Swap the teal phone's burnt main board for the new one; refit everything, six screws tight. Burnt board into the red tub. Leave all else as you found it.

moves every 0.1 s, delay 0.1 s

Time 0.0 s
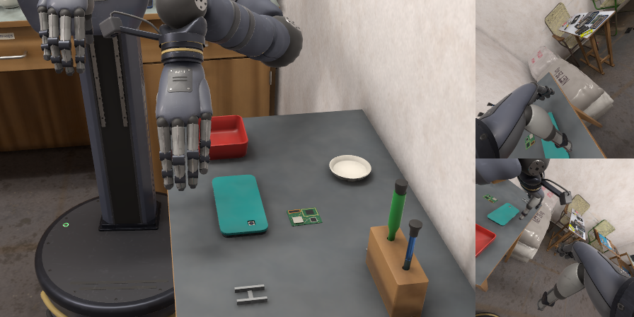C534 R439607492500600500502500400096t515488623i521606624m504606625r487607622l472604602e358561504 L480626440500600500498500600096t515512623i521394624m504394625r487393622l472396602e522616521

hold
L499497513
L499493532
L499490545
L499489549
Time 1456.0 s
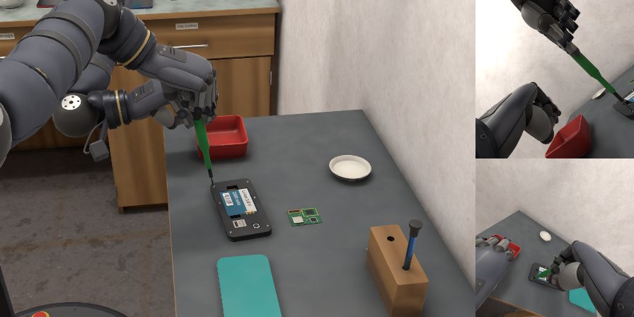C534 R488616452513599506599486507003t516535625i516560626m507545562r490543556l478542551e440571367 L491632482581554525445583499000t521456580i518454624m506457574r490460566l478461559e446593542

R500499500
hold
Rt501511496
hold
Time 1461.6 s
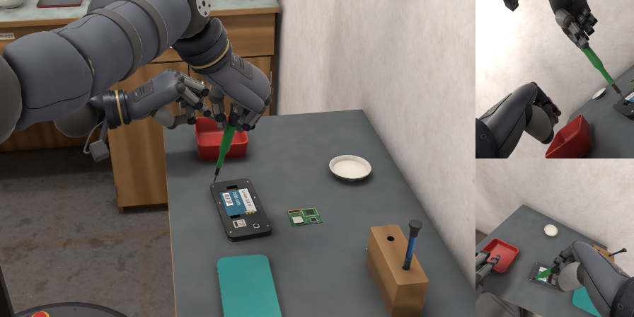C534 R501616445477594523597521512003t516535625i516560626m507545562r490543556l478542551e447559361 L491632482581554525445583499000t521456580i518454624m506457574r490460566l478461559e446593542

R513507495505499510500
R514507495505499510500
R514508495505499510500
R513508495504499510500
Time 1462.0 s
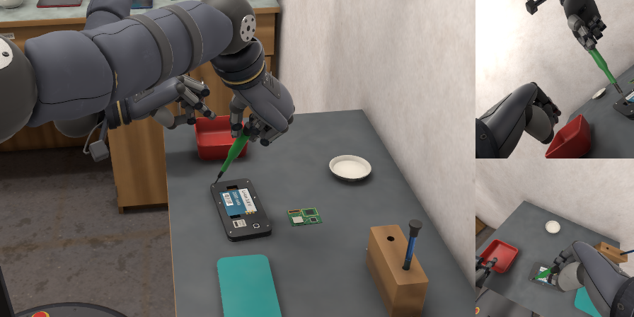C534 R507619443461587531592536516003t516535625i516560626m507545562r490543556l478542551e451558364 L491632482581554525445583499000t521456580i518454624m506457574r490460566l478461559e445593542

R513509495504499510500
R512509496505499510500
R507506498
hold
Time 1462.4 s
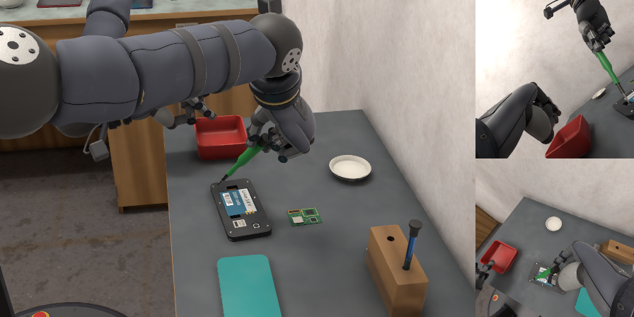C534 R512622441448578536586548520003t516535625i516560626m507545562r490543556l478542551e455559368 L491632482581554525445583499000t521456580i518454624m506457574r490460566l478461559e445593542

hold
hold
hold
R498501500
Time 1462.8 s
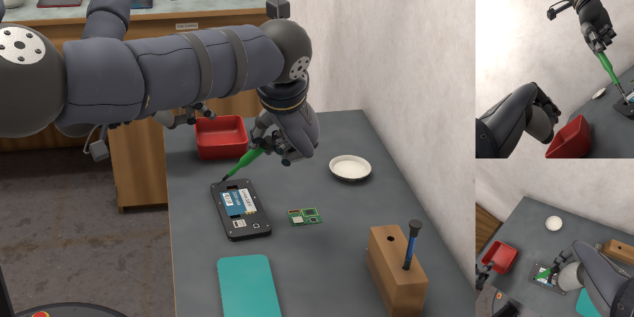C534 R512622441448578536586547520003t516535625i516560626m507545562r490543556l478542551e455559368 L491632482581554525445583499000t521456580i518454624m506457574r490460566l478461559e445593542

R497503500500500501500
R497503501
Rt500510497
R499500501
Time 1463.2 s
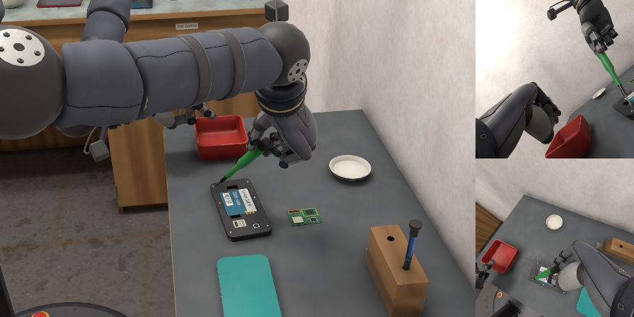C534 R511623441448577536585548520003t516535625i516560626m507545562r490543556l478542551e454559368 L491632482581554525445583499000t521456580i518454624m506457574r490460566l478461559e445593542

hold
hold
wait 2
R501500500
R501500501
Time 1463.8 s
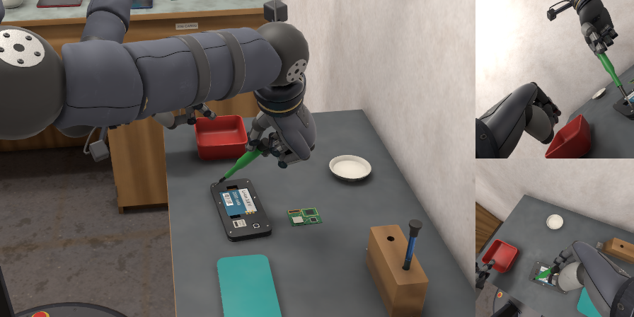C534 R511623441448577536585548520003t516535625i516560626m507545562r490543556l478542551e454560368 L491632482581554525445583499000t521456580i518454624m506457574r490460566l478461559e445593542

hold
hold
R500500500
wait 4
R500501501
hold
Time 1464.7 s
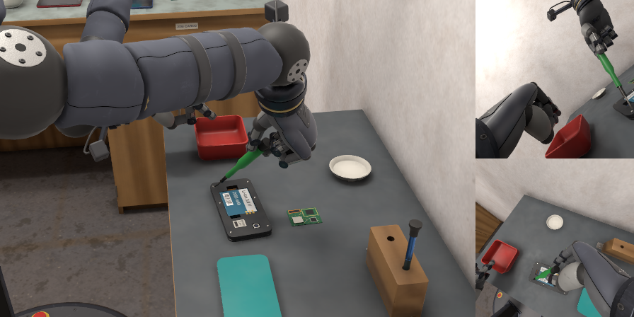C534 R511623442448577536585548520003t516535625i516560626m507545562r490543556l478542551e455560368 L491632482581554525445583499000t521456580i518454624m506457574r490460566l478461559e445593542

hold
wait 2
R499500500
hold
hold
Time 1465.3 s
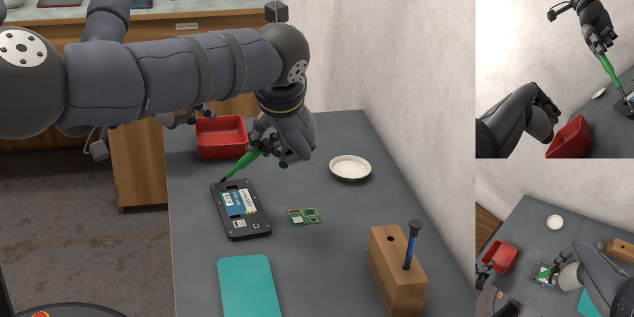C534 R511624442448577536585548520003t516535625i516560626m507545562r490543556l478542551e455560369 L491632482581554525445583499000t521456580i518454624m506457574r490460566l478461559e445593542

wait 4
R499499501
hold
hold
hold
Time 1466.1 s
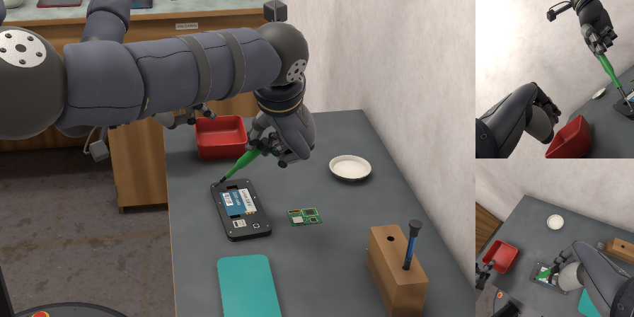C534 R511624442448577536585548520003t516535625i516560626m507545562r490543556l478542551e455560369 L491632482581554525445583499000t521456580i518454624m506457574r490460566l478461559e445593542

R500499500
hold
R500499500
hold
hold
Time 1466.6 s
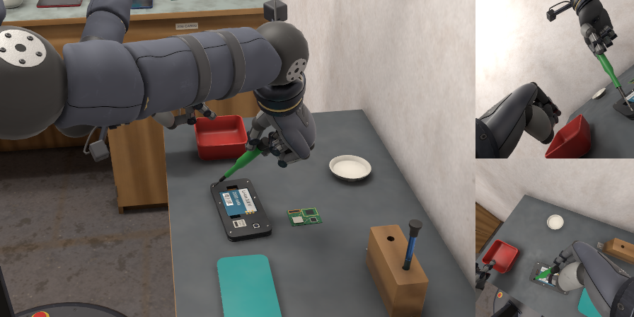C534 R511623442448577536585548520003t516535625i516560626m507545562r490543556l478542551e455560369 L491632482581554525445583499000t521456580i518454624m506457574r490460566l478461559e445593542

hold
hold
hold
hold
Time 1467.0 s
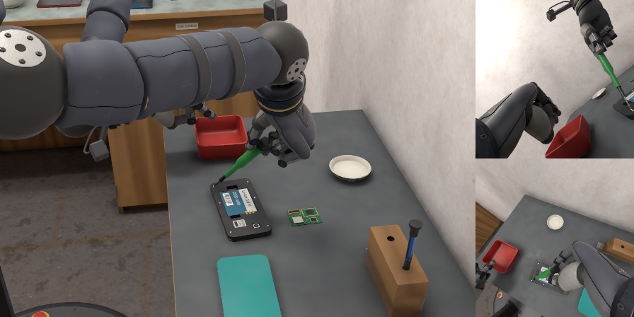C534 R511623442448577536585548520003t516535625i516560626m507545562r490543556l478542551e455560368 L491632482581554525445583499000t521456580i518454624m506457574r490460566l478461559e445593542

hold
hold
hold
hold
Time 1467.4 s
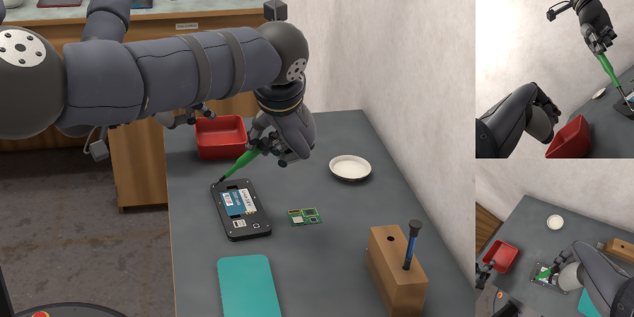C534 R511623442448577536585548520003t516535625i516560626m507545562r490543556l478542551e455560368 L491632482581554525445583499000t521456580i518454624m506457574r490460566l478461559e445593542

hold
hold
hold
hold
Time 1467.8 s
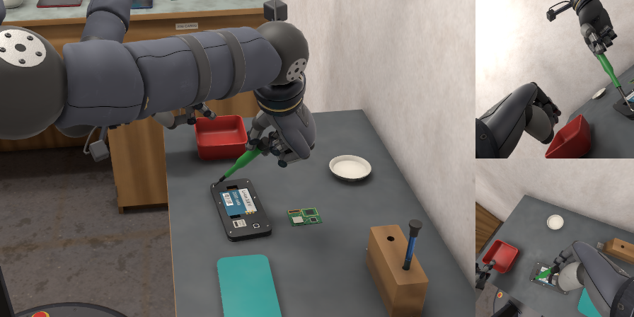C534 R511623442448577536585548520003t516535625i516560626m507545562r490543556l478542551e455560368 L491632482581554525445583499000t521456580i518454624m506457574r490460566l478461559e445593542

hold
hold
hold
hold
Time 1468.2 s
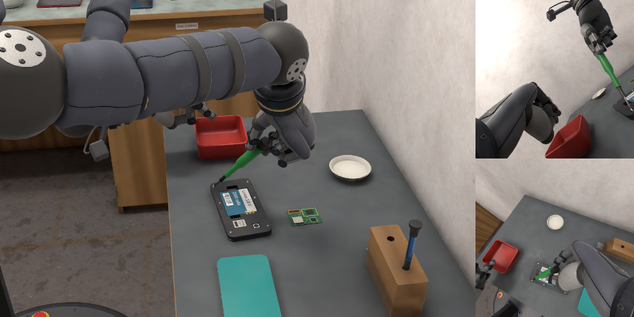C534 R511623442448577536585548520003t516535625i516560626m507545562r490543556l478542551e455560369 L491632482581554525445583499000t521456580i518454624m506457574r490460566l478461559e445593542

hold
hold
hold
hold
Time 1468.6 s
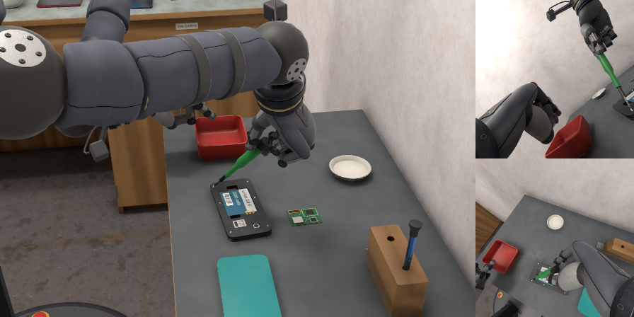C534 R511623442448577536585548520003t516535625i516560626m507545562r490543556l478542551e455560369 L491632482581554525445583499000t521456580i518454624m506457574r490460566l478461559e445593542

R500498500
R500497500
R500497500
R500497500
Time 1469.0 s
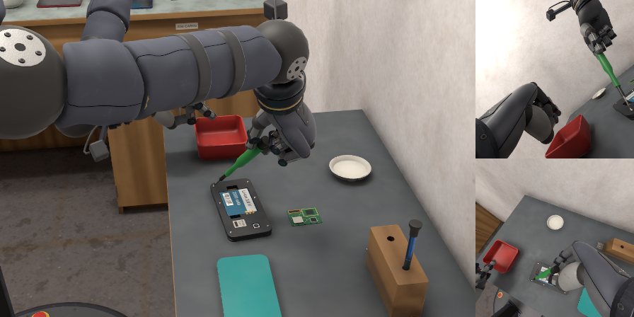C534 R511623442448577536585548520003t516535625i516560626m507545562r490543556l478542551e455559368 L491632482581554525445583499000t521456580i518454624m506457574r490460566l478461559e445593542

hold
hold
hold
R495495503498500496500
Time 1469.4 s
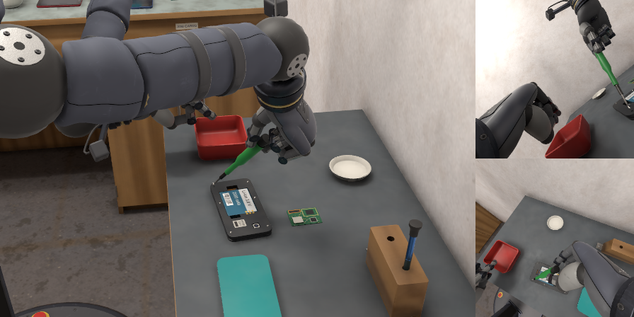C534 R511622442448577536585548520003t516535625i516560626m507545562r490543556l478542551e455559368 L491632482581554525445583499000t521456580i518454624m506457574r490460566l478461559e445593542

R491491505495500492500
R489490506494500490500
R488492507494500490500
R488493507494500490500
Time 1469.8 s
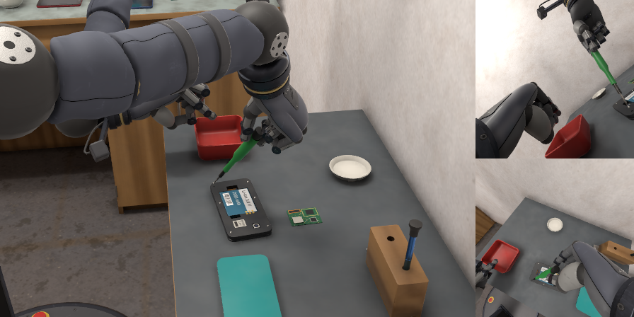C534 R508619444457585530590539517003t516535625i516560626m507545562r490543556l478542551e452558365 L491632482581554525445583499000t521456580i518454624m506457574r490460566l478461559e445593542

R489493506494500491500
R489493507494499491500
R488494507494499490500
R488495508495500490500
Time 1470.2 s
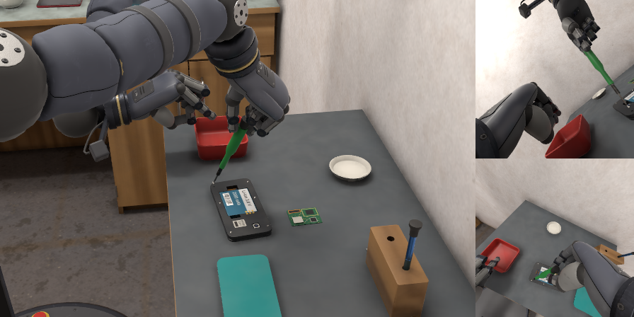C534 R504616447470593522595528514003t516535625i516560626m507545562r490543556l478542551e451558364 L491632482581554525445583499000t521456580i518454624m506457574r490460566l478461559e445593542

R487496507494500491500e500503501
R487496508494500491500e501503503
R488497508494500490500
R488498508494500490500
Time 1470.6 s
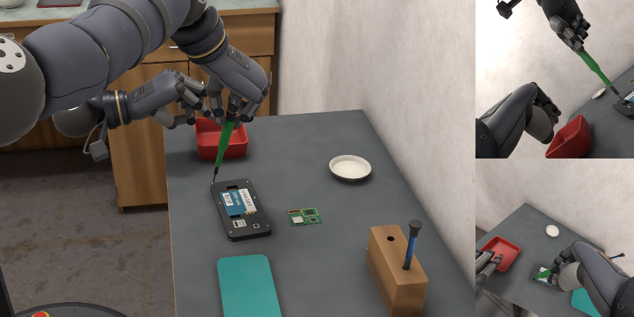C534 R500615449482597515598517513003t516535625i516560626m507545562r490543556l478542551e451559365 L491632482581554525445583499000t521456580i518454624m506457574r490460566l478461559e446593542

R487499508494500491500
R487499508494500491500
R488500507495500491500
R493500504497500494500
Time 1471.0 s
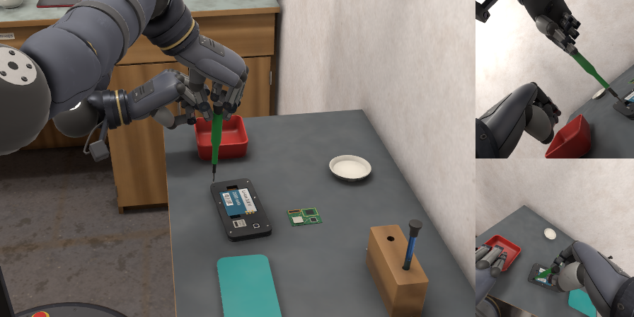C534 R494614453497600505599502512003t516535625i516560626m507545562r490543556l478542551e450565369 L491632482581554525445583499000t521456580i518454624m506457574r490460566l478461559e445593542

hold
hold
hold
hold
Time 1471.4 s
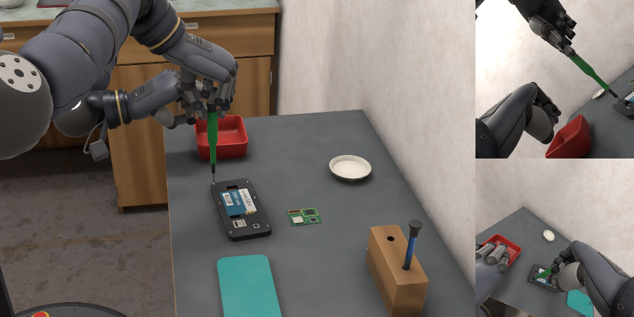C534 R493614453501600503599499512003t516535625i516560626m507545562r490543556l478542551e450565369 L491632482581554525445583499000t521456580i518454624m506457574r490460566l478461559e445593542

R499501500
R499503500
hold
R500502500
hold
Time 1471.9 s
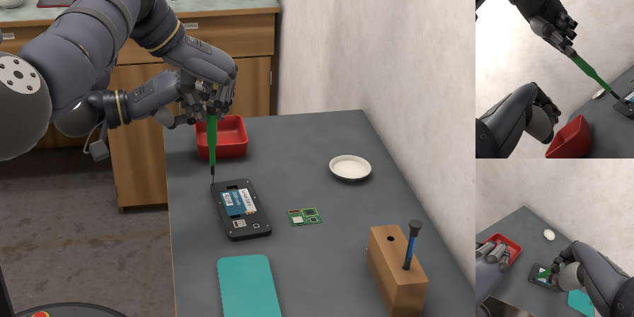C534 R493615453501600503599499512003t516535625i516560626m507545562r490543556l478542551e450566369 L491632482581554525445583499000t521456580i518454624m506457574r490460566l478461559e445593542

R500501500
hold
hold
hold
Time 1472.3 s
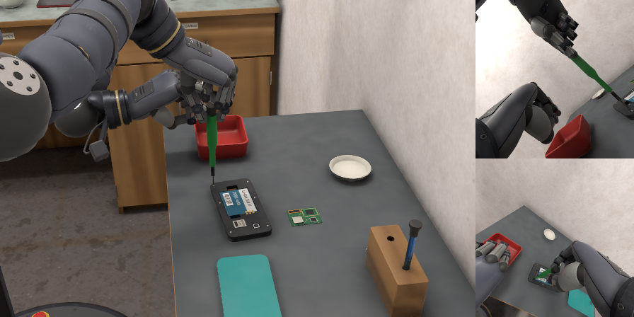C534 R493616453501600503599499512003t516535625i516560626m507545562r490543556l478542551e450566369 L491632482581554525445583499000t521456580i518454624m506457574r490460566l478461559e445593542

hold
hold
R500500500
hold
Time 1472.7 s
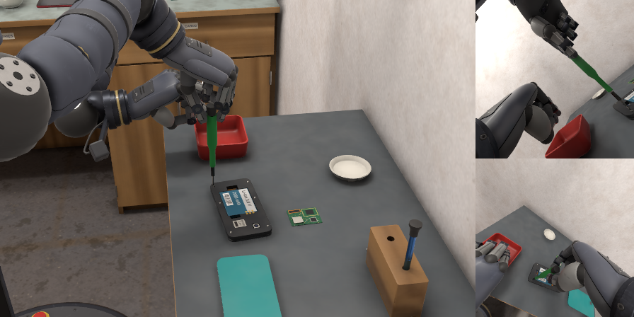C534 R493616453501600503599499512003t516535625i516560626m507545562r490543556l478542551e450566369 L491632482581554525445583499000t521456580i518454624m506457574r490460566l478461559e445593542

hold
hold
R500499500
R500498500
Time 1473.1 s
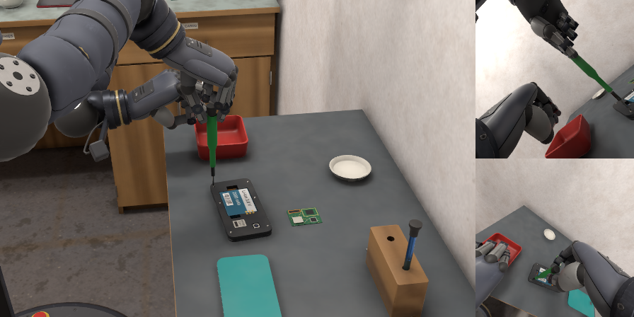C534 R493616453501600503599499512003t516535625i516560626m507545562r490543556l478542551e450566369 L491632482581554525445583499000t521456580i518454624m506457574r490460566l478461559e445593542

R500497500
R500497500
hold
hold
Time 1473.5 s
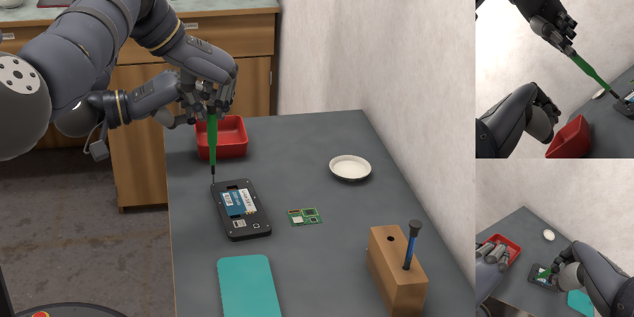C534 R493615453501600503599499512003t516535625i516560626m507545562r490543556l478542551e450565369 L491632482581554525445583499000t521456580i518454624m506457574r490460566l478461559e445593542

hold
R500500495504500500500
R500500490508500500500
R500500486510500500500
R500501486510500500500
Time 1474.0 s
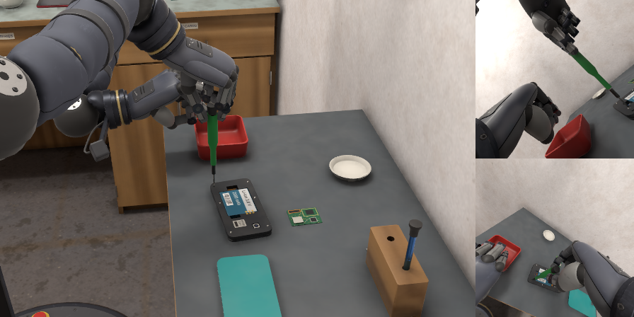C534 R493615451501600508599498511003t516535625i516560626m507545562r490543556l478542551e447564365 L491632482581554525445583499000t521456580i518454624m506457574r490460566l478461559e445593542

R500501487510500500500
R501502488510500501500
R501503488510500501500
R501503487510500500500e484488483
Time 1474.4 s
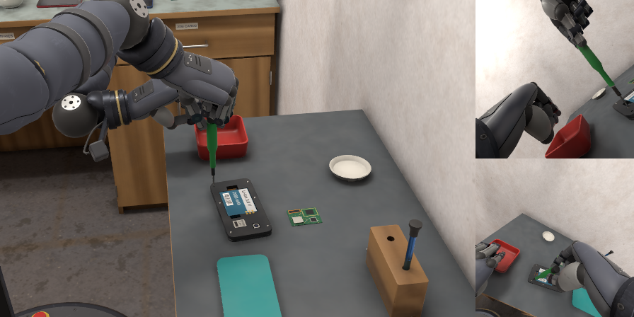C534 R493615446501597525599497511003t516535625i516560626m507545562r490543556l478542551e437559355 L491632482581554525445583499000t521456580i518454624m506457574r490460566l478461559e445593542

R500504487510500500500e485488485
R500504487510500500500
R500505488510500501500
R501506489510501501500
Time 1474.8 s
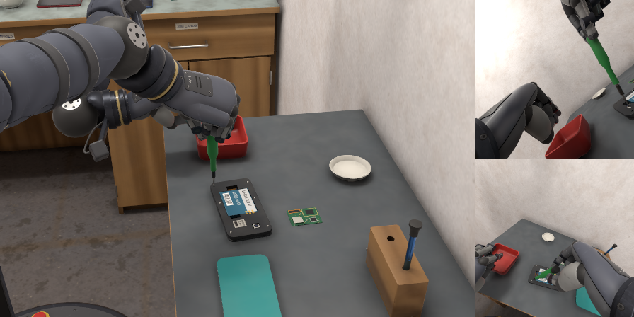C534 R493617441501592539599495511003t516535625i516560626m507545562r490543556l478542551e430555350 L491632482581554525445583499000t521456580i518454624m506457574r490460566l478461559e446593542

R501506489510501500500
R500507488510500500500
R500507489510500500500
R500507490510500500500
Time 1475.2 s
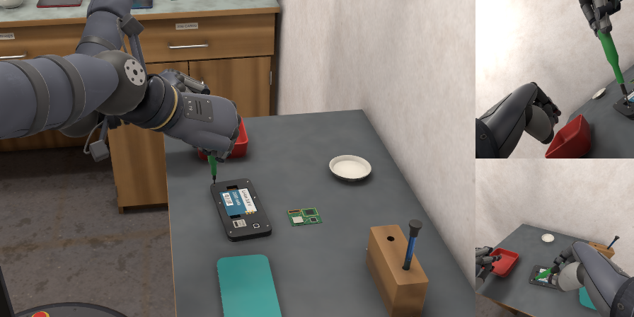C534 R494619437500586551599494509003t516535625i516560626m507545562r490543556l478542551e426553347 L491632482581554525445583499000t521456580i518454624m506457574r490460566l478461559e446593542

R500505494
R501502498502500500500
hold
hold
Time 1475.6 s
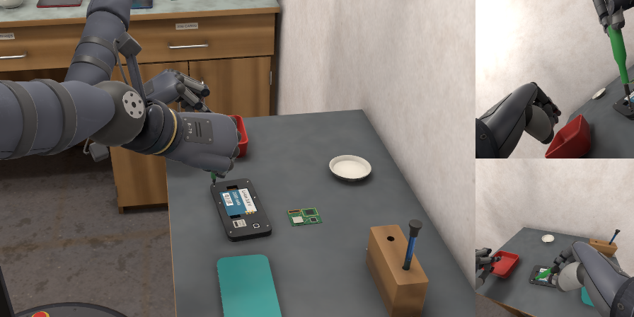C534 R494621434500581559599493509003t516535625i516560626m507545562r490543556l478542551e423553347 L491632482581554525445583499000t521456580i518454624m506457574r490460566l478461559e446593542

hold
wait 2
R499500501
hold
R499501501
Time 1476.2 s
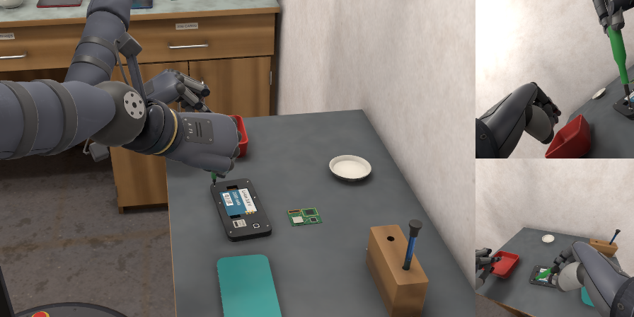C534 R494621435500581558599493509003t516535625i516560626m507545562r490543556l478542551e423553347 L491632482581554525445583499000t521456580i518454624m506457574r490460566l478461559e446593542

hold
hold
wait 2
R501501500
hold
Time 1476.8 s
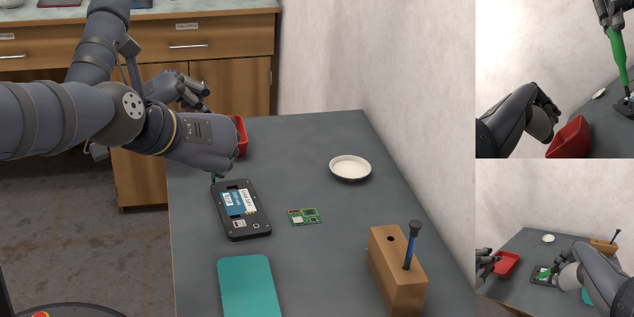C534 R493621435500581558599493509003t516535625i516560626m507545562r490543556l478542551e423553347 L491632482581554525445583499000t521456580i518454624m506457574r490460566l478461559e446593542

R500501501
hold
hold
hold
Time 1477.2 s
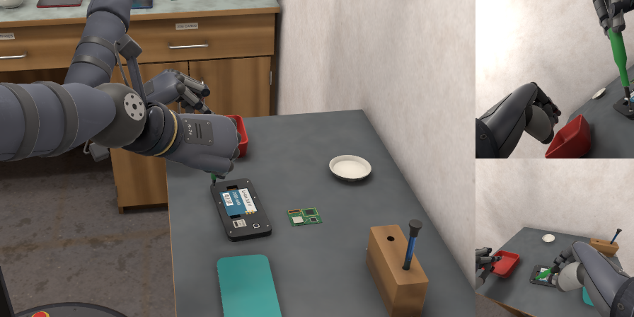C534 R494622435500581558599493509003t516535625i516560626m507545562r490543556l478542551e423554347 L491632482581554525445583499000t521456580i518454624m506457574r490460566l478461559e446593542

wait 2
R499500499
hold
R500500500
hold
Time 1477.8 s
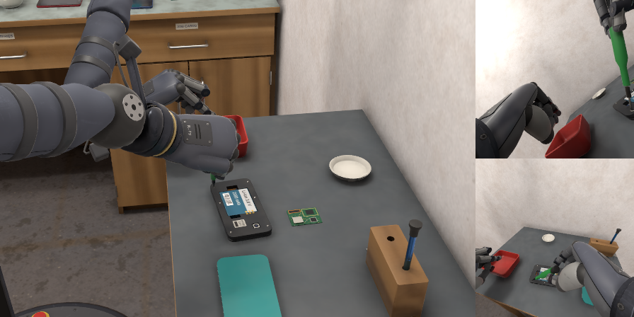C534 R493622435500581558599493509003t516535625i516560626m507545562r490543556l478542551e423553347 L491632482581554525445583499000t521456580i518454624m506457574r490460566l478461559e446593542

hold
hold
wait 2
R500499499
hold
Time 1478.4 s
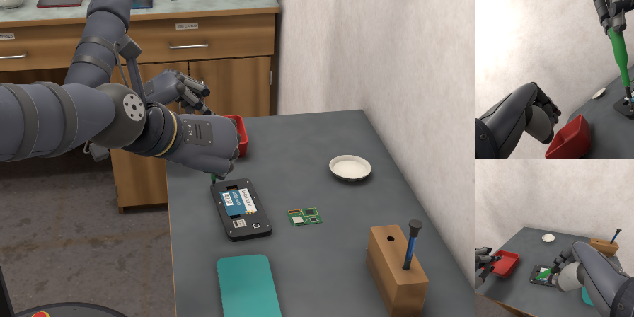C534 R494622435500581558599493509003t516535625i516560626m507545562r490543556l478542551e423553347 L491632482581554525445583499000t521456580i518454624m506457574r490460566l478461559e446593542

hold
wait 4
R500500499
hold
hold
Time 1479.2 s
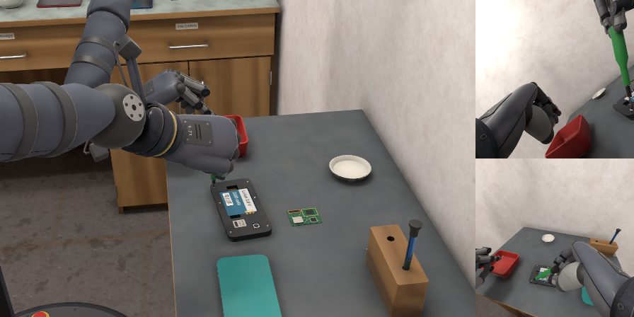C534 R494622434500581558599493509003t516535625i516560626m507545562r490543556l478542551e423553347 L491632482581554525445583499000t521456580i518454624m506457574r490460566l478461559e446593542

hold
hold
R500500501
hold
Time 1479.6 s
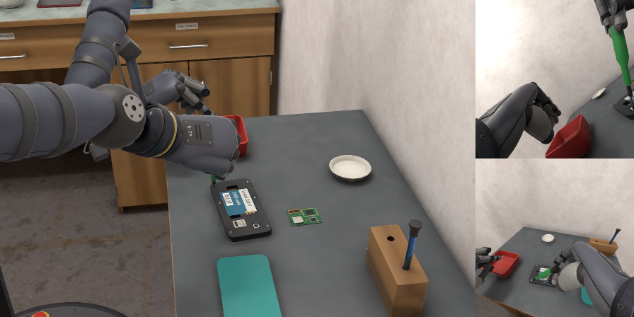C534 R494622434500581558599493509003t516535625i516560626m507545562r490543556l478542551e423553347 L491632482581554525445583499000t521456580i518454624m506457574r490460566l478461559e446593542

R500500501
hold
R500501501
hold
hold
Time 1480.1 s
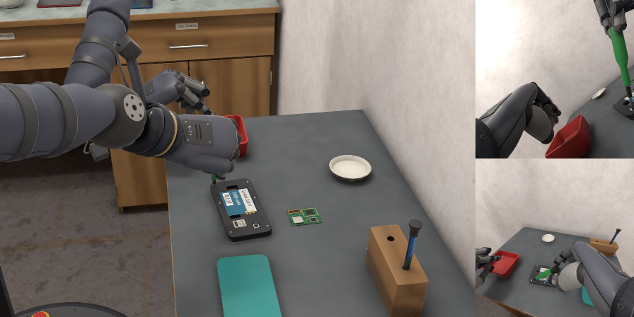C534 R494622435500581558599493509003t516535625i516560626m507545562r490543556l478542551e423553347 L491632482581554525445583499000t521456580i518454624m506457574r490460566l478461559e446593542

hold
hold
hold
hold
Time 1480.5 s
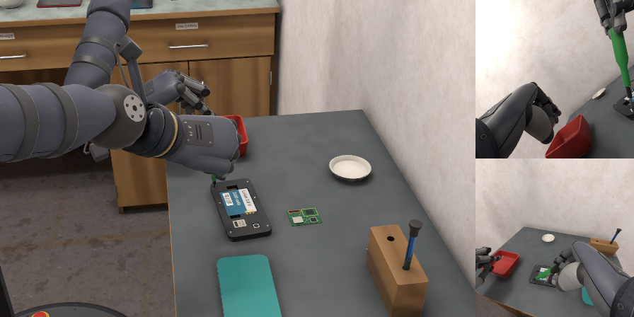C534 R494622435500581558599493509003t516535625i516560626m507545562r490543556l478542551e423554347 L491632482581554525445583499000t521456580i518454624m506457574r490460566l478461559e446593542

hold
hold
hold
hold
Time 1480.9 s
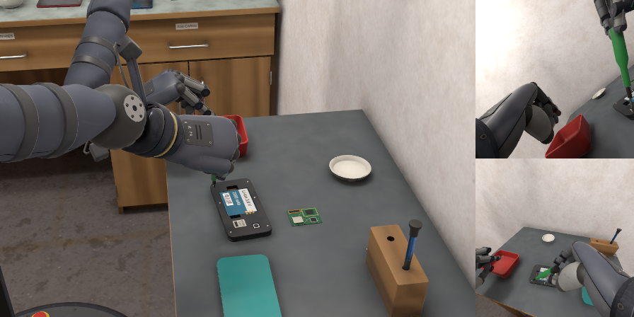C534 R494622435500581558599493509003t516535625i516560626m507545562r490543556l478542551e423554347 L491632482581554525445583499000t521456580i518454624m506457574r490460566l478461559e446593542

hold
hold
hold
hold
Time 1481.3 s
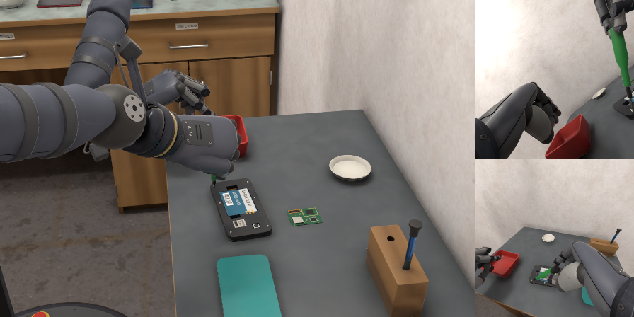C534 R494622435500581558599493509003t516535625i516560626m507545562r490543556l478542551e423554347 L491632482581554525445583499000t521456580i518454624m506457574r490460566l478461559e446593542

hold
hold
hold
hold
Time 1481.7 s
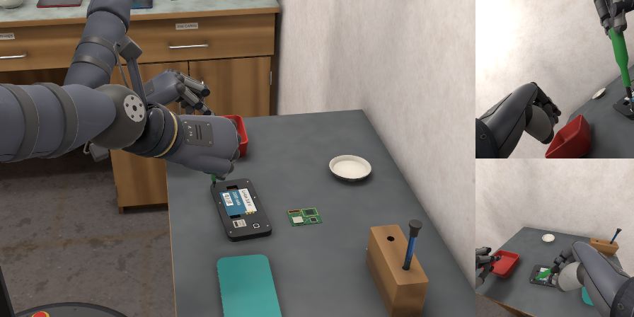C534 R494622435500581558599493509003t516535625i516560626m507545562r490543556l478542551e423554347 L491632482581554525445583499000t521456580i518454624m506457574r490460566l478461559e446593542

hold
hold
hold
hold
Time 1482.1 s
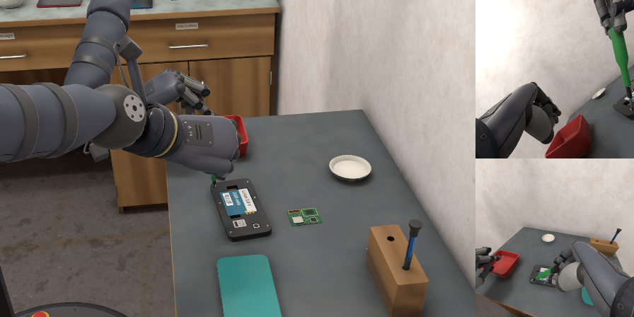C534 R494622435500581558599493509003t516535625i516560626m507545562r490543556l478542551e423554347 L491632482581554525445583499000t521456580i518454624m506457574r490460566l478461559e446593542

hold
hold
hold
hold
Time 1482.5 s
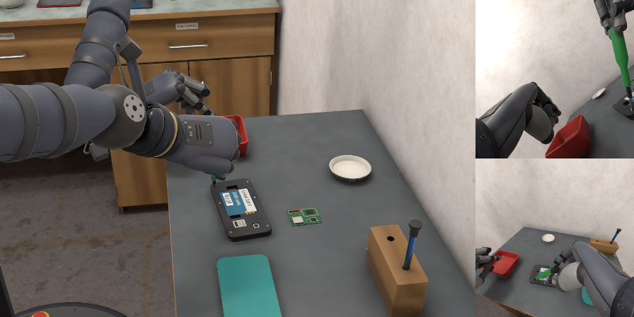C534 R494622435500581558599493509003t516535625i516560626m507545562r490543556l478542551e423554347 L491632482581554525445583499000t521456580i518454624m506457574r490460566l478461559e446593542

hold
hold
hold
hold
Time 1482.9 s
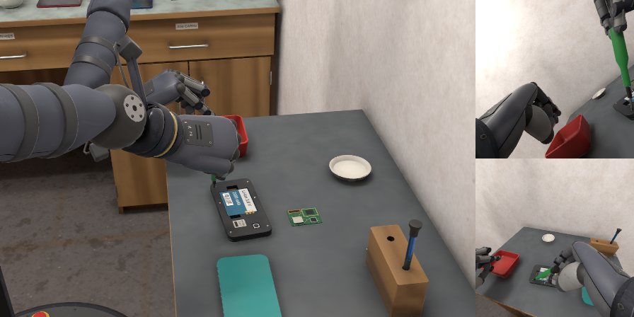C534 R494622435500581558599493509003t516535625i516560626m507545562r490543556l478542551e423554347 L491632482581554525445583499000t521456580i518454624m506457574r490460566l478461559e446593542

hold
hold
hold
hold
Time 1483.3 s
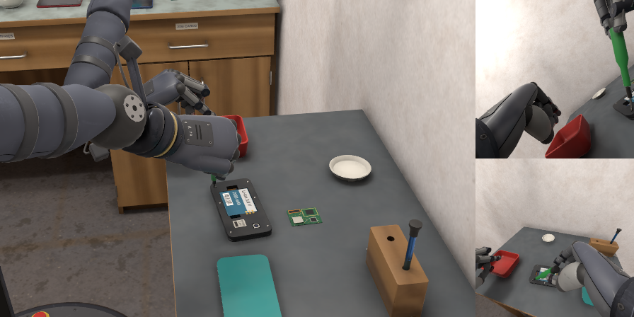C534 R494622435500581558599493509003t516535625i516560626m507545562r490543556l478542551e423554347 L491632482581554525445583499000t521456580i518454624m506457574r490460566l478461559e446593542

hold
hold
hold
hold
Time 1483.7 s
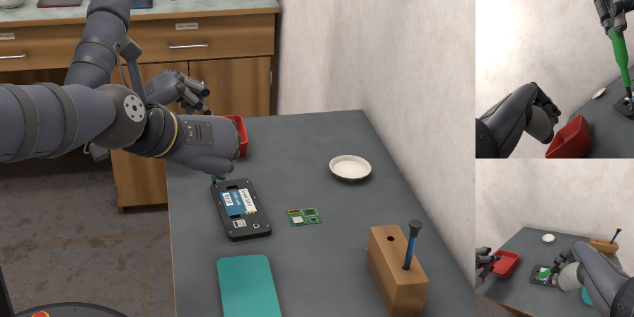C534 R494622435500581558599493509003t516535625i516560626m507545562r490543556l478542551e423554347 L491632482581554525445583499000t521456580i518454624m506457574r490460566l478461559e446593542

hold
hold
hold
hold
